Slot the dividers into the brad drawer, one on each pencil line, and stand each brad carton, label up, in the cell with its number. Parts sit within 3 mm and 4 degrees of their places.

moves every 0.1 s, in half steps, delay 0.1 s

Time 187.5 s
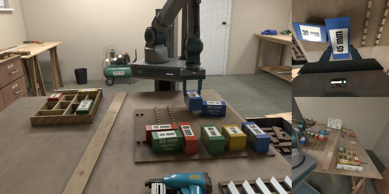C520 R551598529500600500400500495059e552471581

R409444490500524500500e464472516
R392470488500530500500
R386486488500532500500
R384494489500532500500
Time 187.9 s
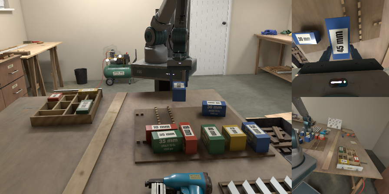C520 R533588527500600500401500514059e545464586

R384496489500532500500
R384498489497532501500
R384498489497530501500
R384498489499530502500e458514467
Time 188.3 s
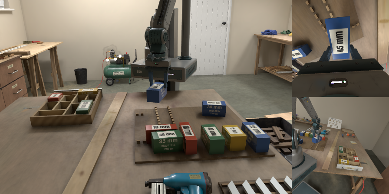C520 R508588525500600500407500537059e535464580

R384496489499532502500e460518468
R386496488497532501500e456520468
R384496489498532499500
R384498489500532500500
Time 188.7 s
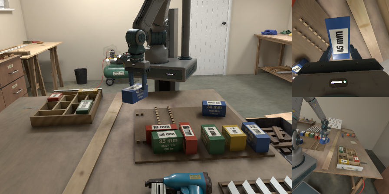C520 R484588523500600500418500557059e526468573

R384498489499532502500
R386498488499532502500
R384496489497532501500
R384496489497532501500e442540468
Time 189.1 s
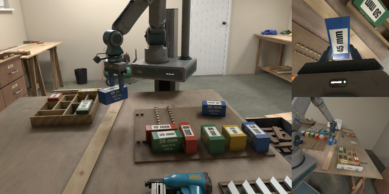C520 R460588520500600500433500574059e514474565

R384496489499532502500
R386498488499530502500
R384498489499532502500
R383498490497532501500
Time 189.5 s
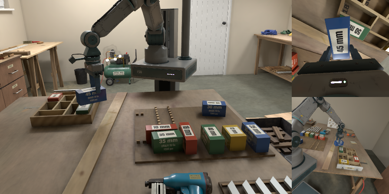C520 R435588517500600500452500587059e501483559

R384496489497532501500
R385496489499532502500
R385500489500532500500
R384504489499530502500
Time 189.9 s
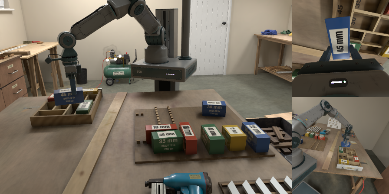C520 R411588515500600500474500596059e484494556

R392510488499528502500
R411518491499524502500
R441522494497516501500
R470518497497508501500
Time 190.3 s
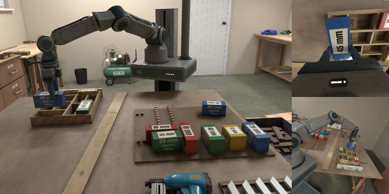C520 R390591513501600500492500600059e465511557

R490510497
hold
hold
hold
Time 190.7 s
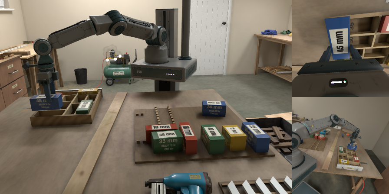C520 R388594513501600499494501600059e461515558

hold
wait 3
R506502501502500501500
R511510501e514504489
R509516500
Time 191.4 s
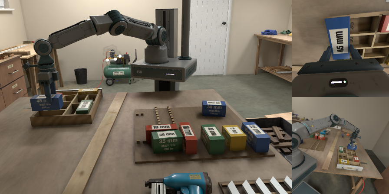C520 R389595513501600500494501600059e461515558

R503520499
R499524502
R499532502
R500540500
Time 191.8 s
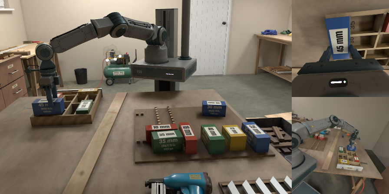C520 R389600513501600500494500600059e462518557

R500544500
R500536500
R500526500
R500514500
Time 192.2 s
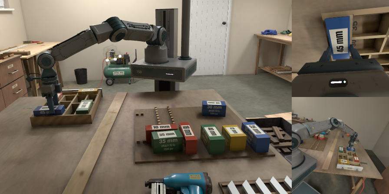C520 R389609513501600500494500600059e461523556

hold
R500500500
hold
hold
R500500500500500500510
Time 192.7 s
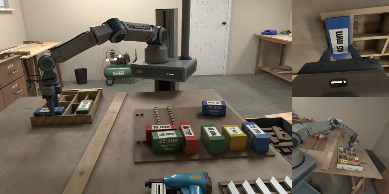C520 R389611513500600500494500600059e461524556

R500500500500500500503
R499488502
R500462500
R517446502
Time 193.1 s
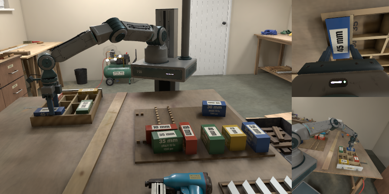C520 R389609513500600500494500600062e461524556

R550446502500502500500
R581462501500504500500e580428476
R601476502e594430476
R611490504502504501510e597436482
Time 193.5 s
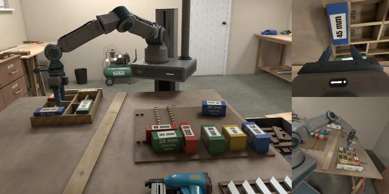C520 R401599513500600499496501600062e471511554

R614496503e594442489
R616498503501504498500e589450494
R615498502501504498500e587454499
R614500503e585460503
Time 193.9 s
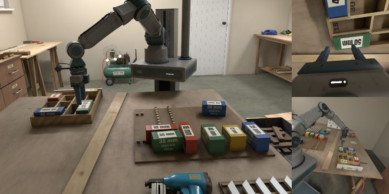C520 R425598514500600499499501600072e490499551

R614500503502504501500
R614500503
R614500503500504500500
R614500503501504498500
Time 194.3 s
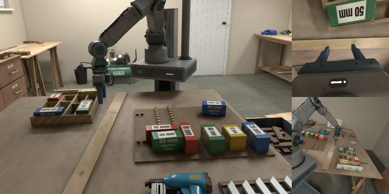C520 R449599514500600500501500600072e508491553

R614498503501504498500e579476520
R614498503
R615500504500504500500
R614500503
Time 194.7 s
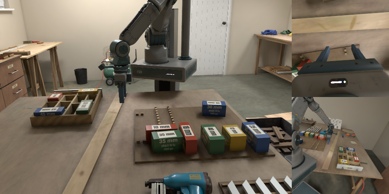C520 R473598515500600499504501600072e524485557

R614500503500504500500
R614500503502504501500e575492529
R614500503503504499500e574496531
R614500503501504498500e570496534
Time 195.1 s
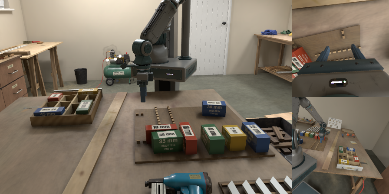C520 R497598516499600500507500600072e539481564

R614500503
R614498503500504500500
R614500503
R614500503500504500500
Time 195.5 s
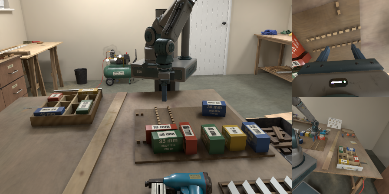C520 R521598516500600500510500600072e554481571

R614500503
R615500502500504500500e561514540
R614500503500504500500e559518539
R614500503500504500500e555520538
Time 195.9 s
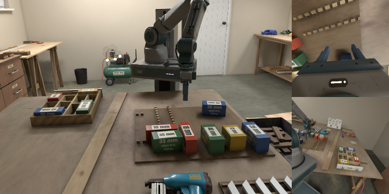C520 R545598517500600500513500599072e566482579

R612500503e550520535
R605500504500502500500
R591500504500504500500
R568500502
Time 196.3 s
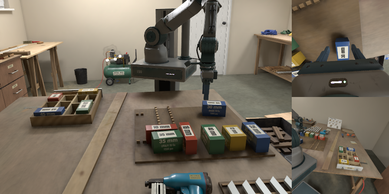C520 R568598518499600500515500599072e577487587

R540500499
R518500500
R506500501
hold
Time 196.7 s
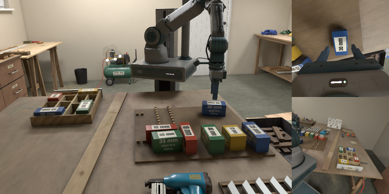C520 R575598518499600500516500599072e580489590

hold
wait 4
R500508500
R502520501
R502536501
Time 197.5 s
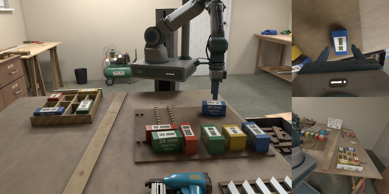C520 R575599518500600500516500599072e580489589

R502544501
R500540500
R500530500
R500518500
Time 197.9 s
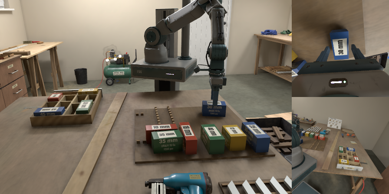C520 R576607518499600500516500599072e581494587

R500510500
hold
R500502500
R500500500500500500460
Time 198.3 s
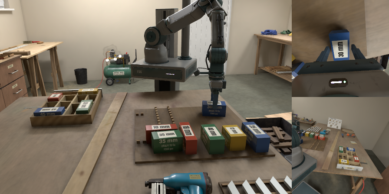C520 R576610518500600500516500599072e582495586

R500500500500500500460
R498500499500500500460
R500500500500500500490
R500498500500500500490
R499484502500500500490
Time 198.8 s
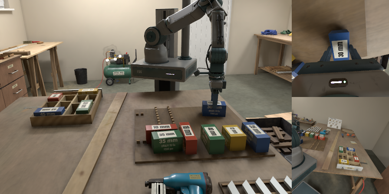C520 R576610518500600500516500599056e582495586

R500466500e498482514
R498434499e495468524
R491410500500498500500e486452529
R461410503500490500500e469440523
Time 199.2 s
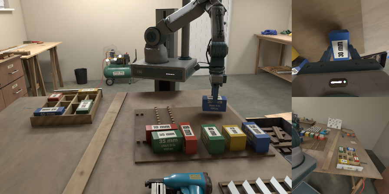C520 R576601518500600500515500599056e581492588

R426430507500480500500e455440510
R400458510501474498500e447448495
R391478510501470498500
R387492510500468500500
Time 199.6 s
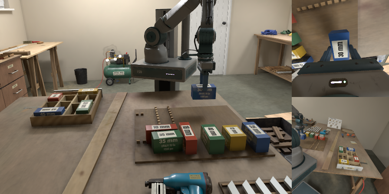C520 R560588519500600500501500600056e573480591

R386496512500468500500
R386498512500470500500
R386498512500470500500
R385498509500468500500e440482473
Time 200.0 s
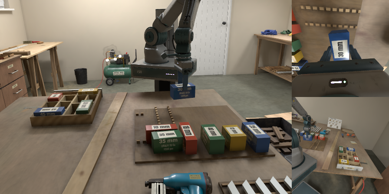C520 R536588522500600500478500597056e560472585

R386496512500468500500e440486473
R386496512501468503500e435486473
R386498512499468502500e431488473
R385498509500470500500e428492474
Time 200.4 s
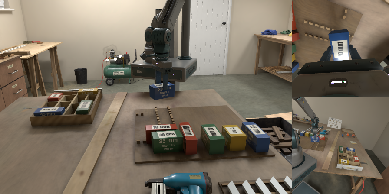C520 R512588524500600500456500590056e546469580

R387498510500470500500e427496476
R387496510500468500500
R386498512500468500500
R384498511500468500500
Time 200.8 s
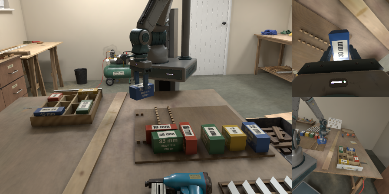C520 R488588526500600500436500577056e531468574

R386498512500468500500
R386498512500468500500
R387498510499470502500e430514484
R387498510499470502500e431516487
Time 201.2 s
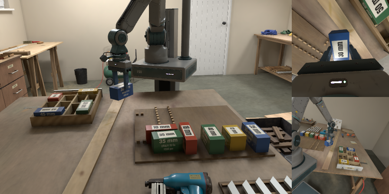C520 R464588528500600500420500560056e514469571

R387496510500468500500e427518490
R386498512500468500500
R386498512500470500500
R386498512499470502500
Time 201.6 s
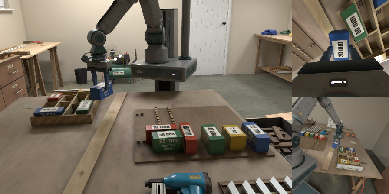C520 R440588530500600500409500541056e498472568

R387496510499468502500
R386498512499468502500
R387500510500468500500
R387502510500470500500e421546502
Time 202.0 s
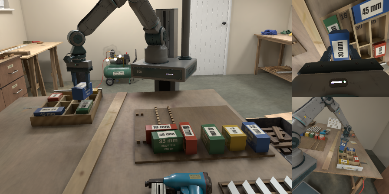C520 R416588533499600500402499519056e482478568

R388508511497470501500e423552503
R404518510497474501500e431550505
R428524507499480502500
R459524502
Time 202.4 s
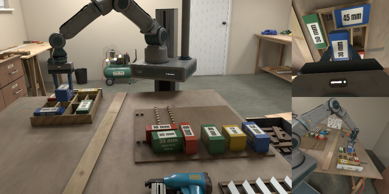C520 R394591535500600499400500498056e465489569

R484518501500496500500
hold
hold
hold
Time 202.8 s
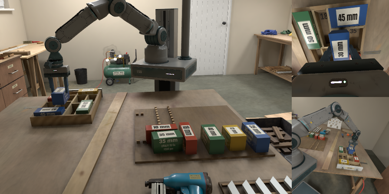C520 R390594535499600500400499495056e460494569

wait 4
R501504507
R501510512
R499516511
R498520504
